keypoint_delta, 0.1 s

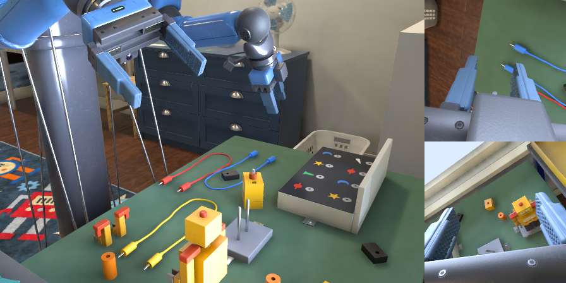R -59 102 468, 64 58 -50, -73 26 -63, 94. L 164 262 916, 33 88 34, -45 47 -76, 44. Base. Camera 444, 0 38 93, 100 0 0

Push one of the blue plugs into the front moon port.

L493507500499495518508495497 B500500500
